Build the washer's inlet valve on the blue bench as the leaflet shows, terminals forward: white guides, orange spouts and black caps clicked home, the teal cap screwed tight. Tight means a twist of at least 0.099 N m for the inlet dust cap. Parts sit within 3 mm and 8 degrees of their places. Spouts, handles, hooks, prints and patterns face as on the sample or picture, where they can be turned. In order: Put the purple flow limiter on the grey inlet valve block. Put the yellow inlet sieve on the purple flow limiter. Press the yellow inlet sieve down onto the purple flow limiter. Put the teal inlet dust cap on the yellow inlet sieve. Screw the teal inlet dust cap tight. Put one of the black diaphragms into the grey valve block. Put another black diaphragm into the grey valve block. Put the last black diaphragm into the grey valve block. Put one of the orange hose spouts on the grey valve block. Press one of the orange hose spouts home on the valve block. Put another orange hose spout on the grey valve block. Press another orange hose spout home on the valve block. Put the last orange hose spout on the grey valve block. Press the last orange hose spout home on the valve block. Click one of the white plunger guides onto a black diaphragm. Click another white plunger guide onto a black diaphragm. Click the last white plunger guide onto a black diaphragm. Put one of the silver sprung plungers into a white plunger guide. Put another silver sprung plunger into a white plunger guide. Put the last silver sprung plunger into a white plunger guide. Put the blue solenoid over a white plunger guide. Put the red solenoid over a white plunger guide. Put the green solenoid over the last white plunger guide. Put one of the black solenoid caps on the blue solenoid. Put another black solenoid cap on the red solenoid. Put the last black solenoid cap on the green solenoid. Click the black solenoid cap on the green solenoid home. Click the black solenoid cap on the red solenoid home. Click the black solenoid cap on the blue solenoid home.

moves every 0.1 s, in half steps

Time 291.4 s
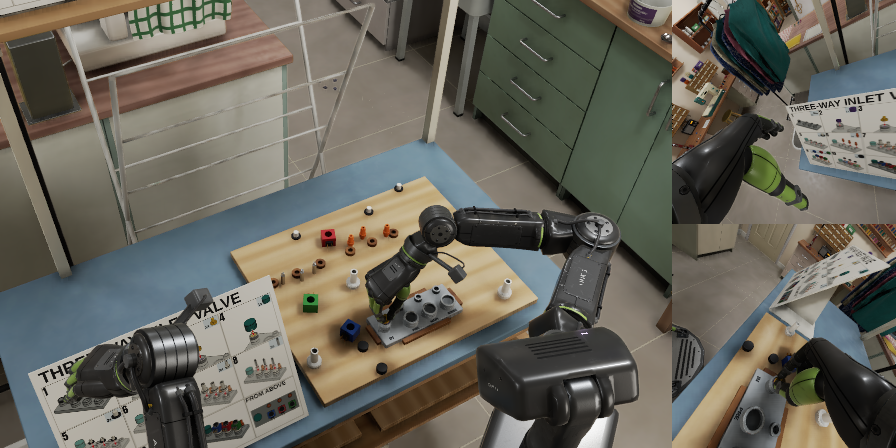C547 R540806471500600496412498453000t517540624i516557625m507545563r489543556l478542551e635762484 L441732380500600500591500459096t515512623i521394624m504394625r487393622l472396602e482725309

Rt500497500i500503500
Rt500495500i499505500
hold
R500496498
R500488498
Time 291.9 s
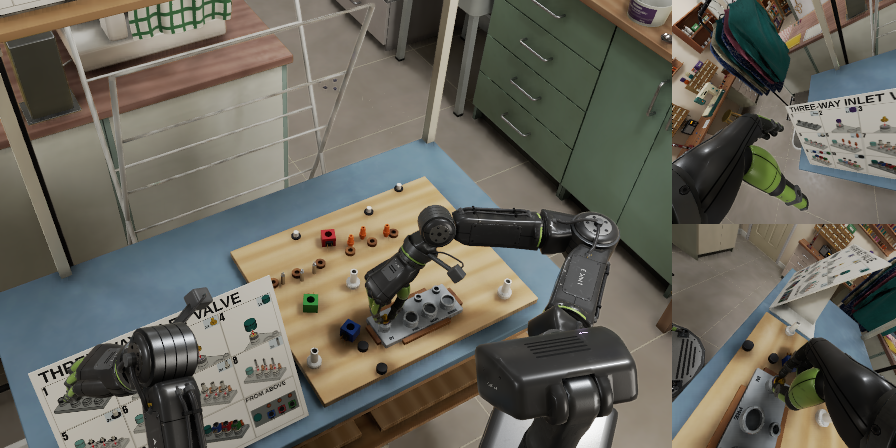C547 R540806472501600496412498453003t517535624i516562625m507545563r489543556l478542551e634761484 L440732381500600500591500459096t515512623i521394624m504394625r487393622l472396602e482725309

R501478496t500497500i500499500m500500501r500500501l500500501
R501462496t499497500m500499505r500500502
R502450498i500500501m500499504r501497504l501498505
R506454501499500504500t499499500i500501500m500499507r500499504l500499503
R510472502498500510500t499499500m499500504r500497504l501497504
